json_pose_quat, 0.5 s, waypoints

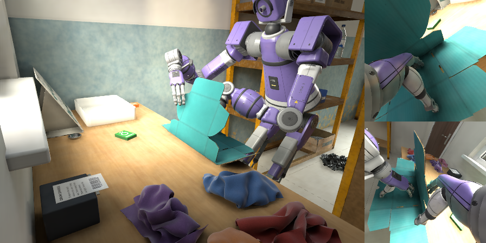R 479 -154 895, -11 12 -99, 53 85 5, 85, tips 15 -2 125, 21 99 125, 4 96 125, -13 96 122. L 419 -49 752, 2 0 -100, -100 0 -2, 96, tips 15 19 120, 21 -112 121, 4 -112 122, -13 -112 118. Base. Camera 1041 740 1155, -50 -80 -33, -85 53 2
{"right": {"position": [0.479, -0.154, 0.895], "rotation": [0.070, -0.273, -0.958, -0.045], "gripper": 0.085, "thumb": [0.015, -0.002, 0.125], "index": [0.021, 0.099, 0.125], "middle": [0.004, 0.096, 0.125], "ring": [-0.013, 0.096, 0.122]}, "left": {"position": [0.419, -0.049, 0.752], "rotation": [0.007, -0.707, 0.707, -0.007], "gripper": 0.096, "thumb": [0.015, 0.019, 0.120], "index": [0.021, -0.112, 0.121], "middle": [0.004, -0.112, 0.122], "ring": [-0.013, -0.112, 0.118]}, "base": [0.000, 0.000, 0.000]}

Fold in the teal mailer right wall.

{"right": {"position": [0.492, -0.151, 0.804], "rotation": [0.055, -0.234, -0.946, -0.216], "index": [0.022, 0.097, 0.125], "ring": [-0.013, 0.097, 0.122]}, "left": {"position": [0.418, -0.049, 0.744], "rotation": [-0.004, -0.704, 0.710, 0.005], "thumb": [0.016, 0.019, 0.120], "index": [0.021, -0.111, 0.120], "middle": [0.006, -0.111, 0.124], "ring": [-0.013, -0.112, 0.119]}}
